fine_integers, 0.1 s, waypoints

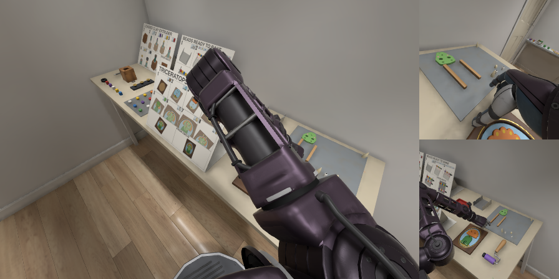R 313 -476 59, 22 -29 -93, -78 -63 1, 49, tips 13 -3 105, 13 81 106, 5 36 62, -9 34 56, -18 33 50. Base. Camera 122 -38 553, 60 -30 -74, -45 -89 0
31257,-47643,5927,26474,-12670,4851,4932,1275,-311,10509,1250,8116,10551,520,3645,6212,-852,3405,5563,-1814,3255,5018,0,0,0

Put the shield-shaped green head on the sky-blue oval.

32154,-53160,5890,26320,-12660,5096,4793,1281,-296,10513,1227,8008,10549,522,3651,6145,-856,3411,5517,-1827,3284,4848,-33,-43,-8
